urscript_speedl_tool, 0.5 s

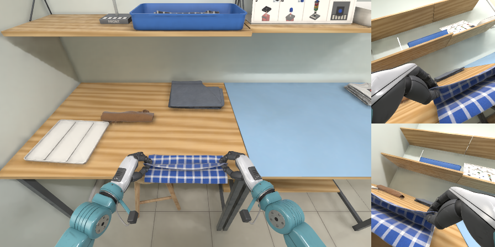R 132 500 331, -52 63 57, 0 -67 74, 0, tips 16 41 122, 20 54 124, 4 53 123. L -132 501 329, 43 67 61, 0 67 -74, 0, tips 15 -43 123, 21 -54 125, 4 -53 124. Base. Head 0 43. Camera 1332, 0 68 73, 100 0 0

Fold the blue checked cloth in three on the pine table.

speedl(in_tool([0.002, -0.031, -0.002, -0.14, 0.00, -0.09]), a=5) # right
rq_move(255) # right
set_thumb([0.000, 0.000, 0.000]) # right
set_index([0.000, 0.000, 0.000]) # right
set_middle([0.000, 0.000, 0.000]) # right
speedl(in_tool([0.001, 0.031, -0.002, 0.16, 0.02, 0.07]), a=5) # left
rq_move(255) # left
set_thumb([0.000, 0.000, 0.000]) # left
set_index([0.000, 0.000, 0.000]) # left
set_middle([0.000, 0.000, 0.000]) # left
set_base([0.000, 0.000, 0.000])
set_head([0.00, 0.00])
